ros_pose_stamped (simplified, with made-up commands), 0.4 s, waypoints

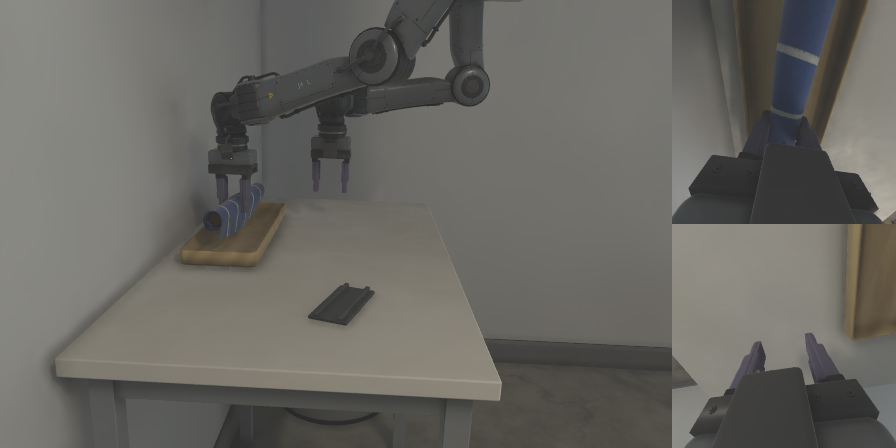R 323 -158 88, 0 0 -100, 100 -3 0, 59. L 521 24 75, -1 0 -100, -100 9 1, 38. Base. Camera 236 1229 374, 5 -96 -26, -100 -6 3
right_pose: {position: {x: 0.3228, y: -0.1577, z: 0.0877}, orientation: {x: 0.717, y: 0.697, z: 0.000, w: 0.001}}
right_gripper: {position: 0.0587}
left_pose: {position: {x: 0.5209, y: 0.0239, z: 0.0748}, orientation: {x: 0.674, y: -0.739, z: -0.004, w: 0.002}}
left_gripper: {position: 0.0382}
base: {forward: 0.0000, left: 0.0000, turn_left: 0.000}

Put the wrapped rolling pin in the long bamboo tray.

right_pose: {position: {x: 0.3218, y: -0.1576, z: 0.0873}, orientation: {x: 0.717, y: 0.697, z: 0.000, w: 0.000}}
right_gripper: {position: 0.0697}
left_pose: {position: {x: 0.5247, y: 0.0240, z: 0.0743}, orientation: {x: 0.674, y: -0.739, z: -0.002, w: 0.002}}
left_gripper: {position: 0.0201}
base: {forward: -0.0002, left: 0.0000, turn_left: 0.000}
